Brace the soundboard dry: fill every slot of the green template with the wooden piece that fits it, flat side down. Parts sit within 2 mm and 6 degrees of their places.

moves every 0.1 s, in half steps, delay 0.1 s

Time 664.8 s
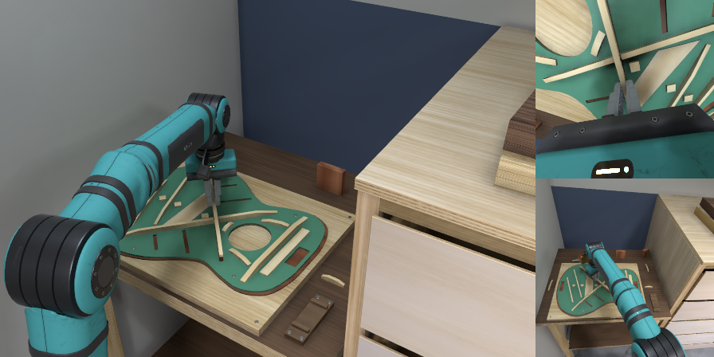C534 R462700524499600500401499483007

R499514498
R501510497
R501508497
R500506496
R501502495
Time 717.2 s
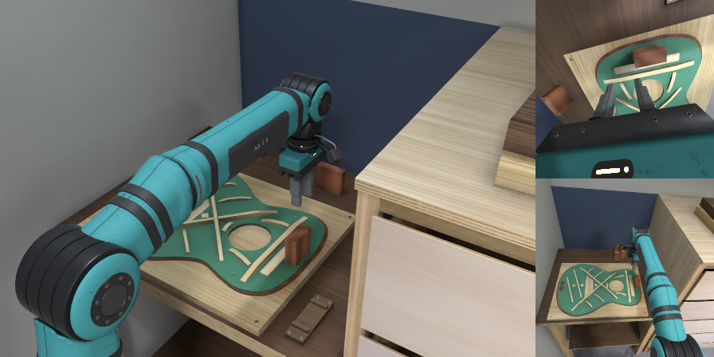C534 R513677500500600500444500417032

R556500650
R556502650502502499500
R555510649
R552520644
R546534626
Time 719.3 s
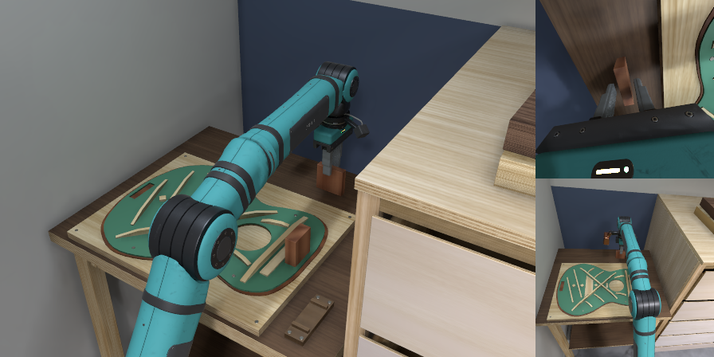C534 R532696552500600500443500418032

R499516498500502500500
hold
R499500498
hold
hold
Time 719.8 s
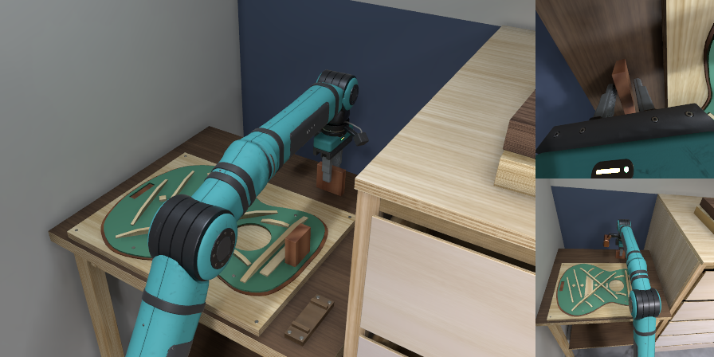C534 R533700552500600500442500418032

R497496499500500500468
hold
hold
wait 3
R494482497
R486466496
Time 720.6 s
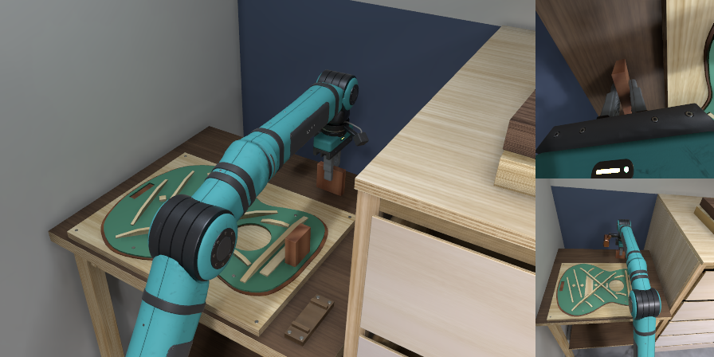C534 R533700552500600500442500418017

R458442495501510497500
R422430493499524498500
R381432491500540500500
R357446489500552500500
R341466489500560500500
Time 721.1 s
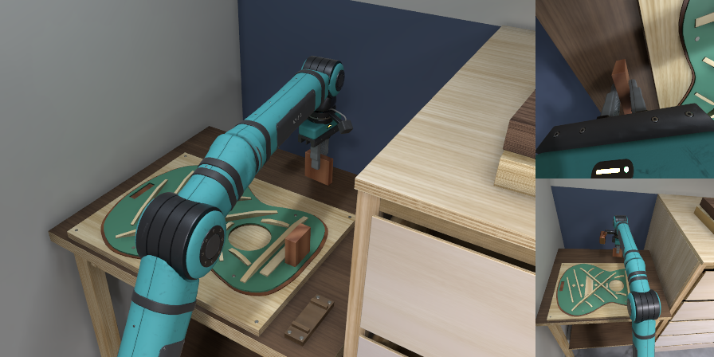C534 R522690551500600500433500425017

R335480488500564500500
R332492487501566502500
R332494487501566502500
R331496485501566502500
R331496485500564500500
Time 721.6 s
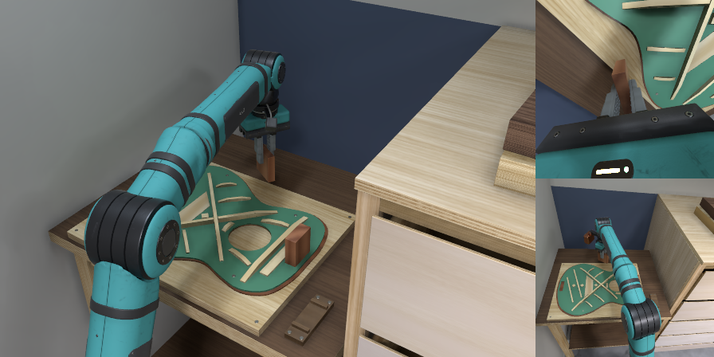C534 R488686549500600500407500463017

R332498487500564500500
R332496487500566500500
R332498487501566502500
R332498487501566502500
R334498486501564502500
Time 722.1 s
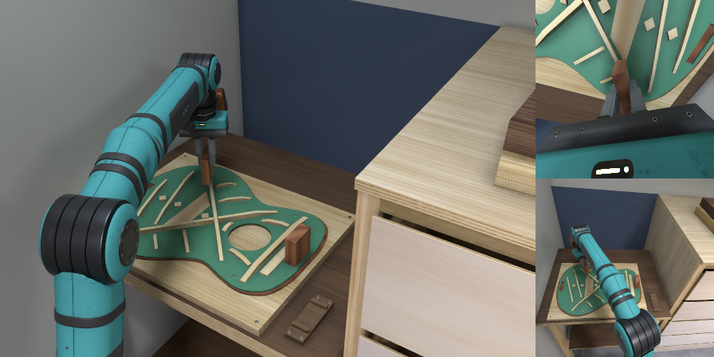C534 R453686547501600500400501510017

R338500488500564500500
R356508487500556500500
R378518490500544500500
R419524492501526502500
R455526494
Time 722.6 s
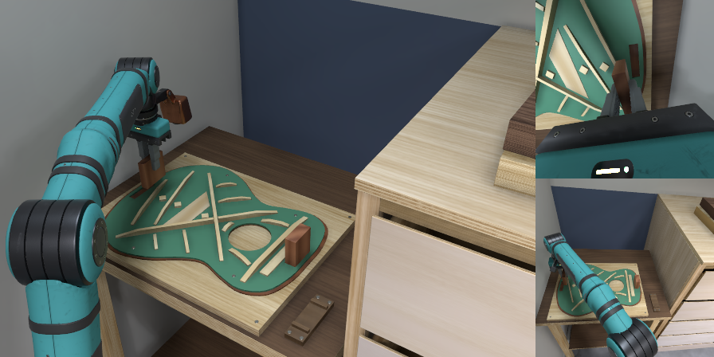C534 R421687545501600500414501550017

R484518496501504502500
R496508498
hold
hold
hold
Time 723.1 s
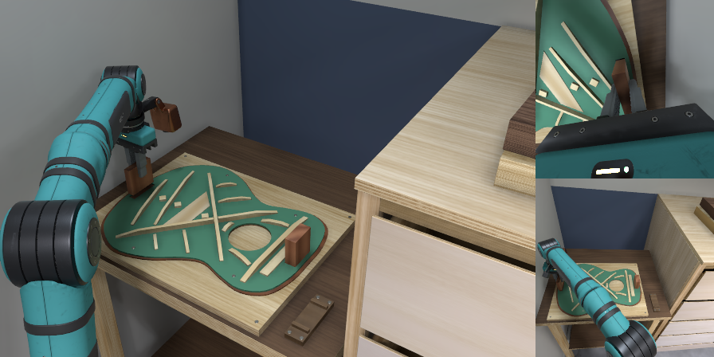C534 R415691545500600500417500555017

hold
hold
R503496498
R505496497
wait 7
R501504497
R500510496502502499500
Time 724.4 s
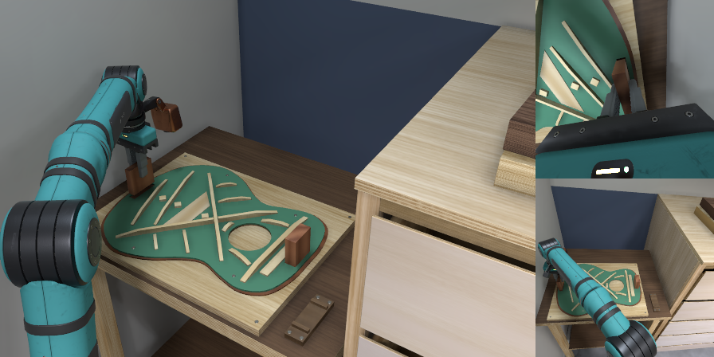C534 R415691545500600500417500555017

R500514496
R501512497
R501510497
R502508499
R501504497
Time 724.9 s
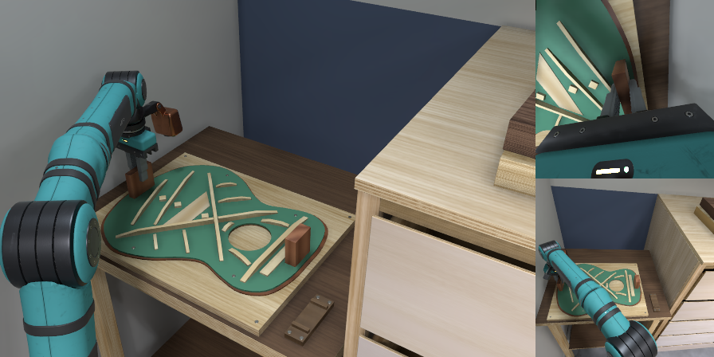C534 R415694544501600501417500556017

hold
hold
R501498497
hold
hold
hold
R501496497
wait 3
R501498497500500500510
R501498497500500500508
hold
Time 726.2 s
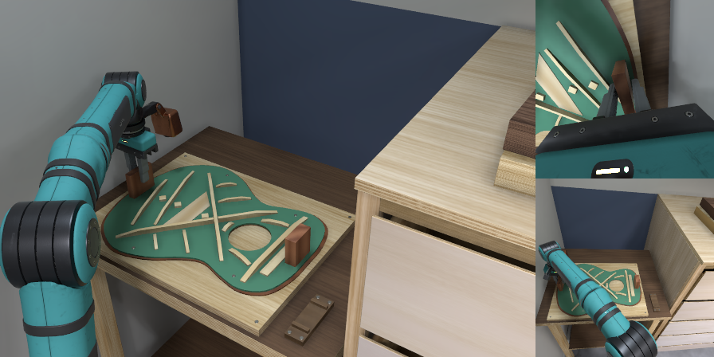C534 R415695544501600501417500556027

hold
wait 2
R502488499
R502478499
R502452499
R501424497
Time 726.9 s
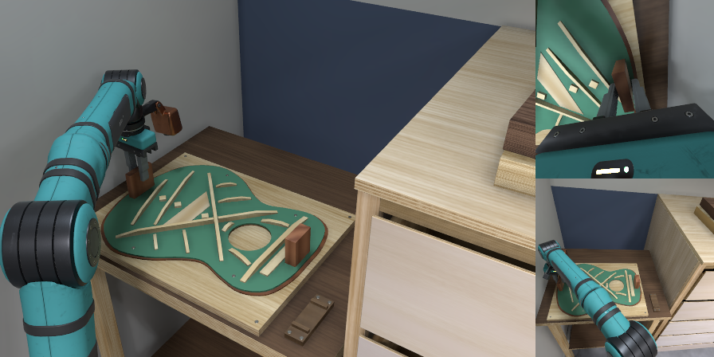C534 R415693545501600501417500556025

R501398497
R501384497501500502535
R501382497
R502392496
R502416496
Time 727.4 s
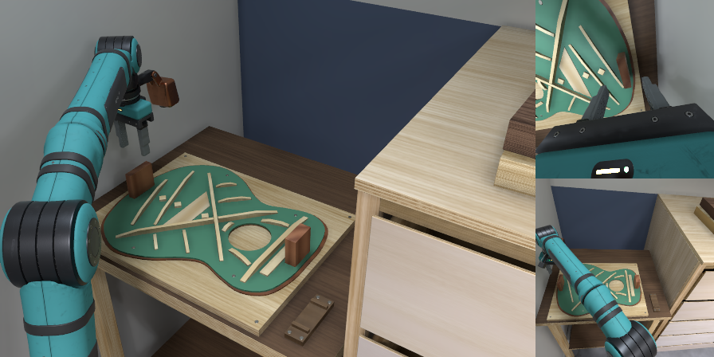C534 R415672545500600501417500556060

R501444497
R502470499
hold
hold
hold
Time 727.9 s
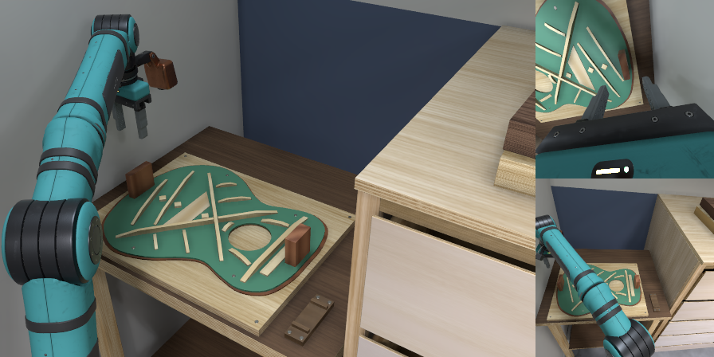C534 R415663545500600501417500556060

hold
hold
hold
hold
hold
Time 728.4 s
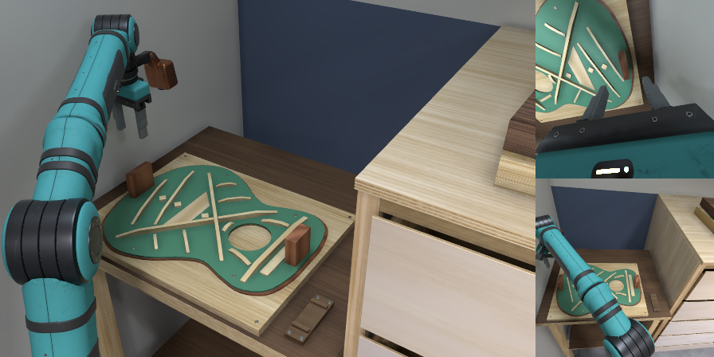C534 R415663545500600501417500556060

hold
hold
hold
hold
hold
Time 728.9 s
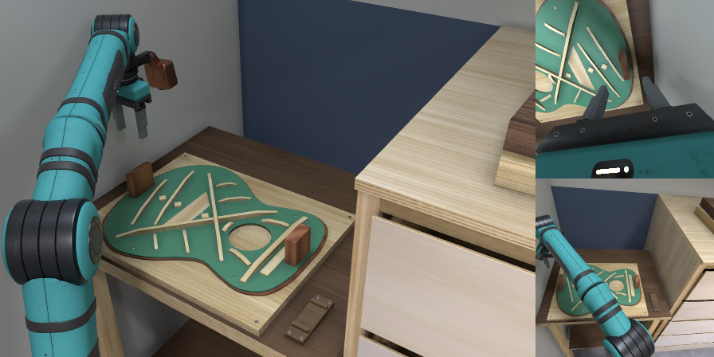C534 R415663545500600501417500556060

done
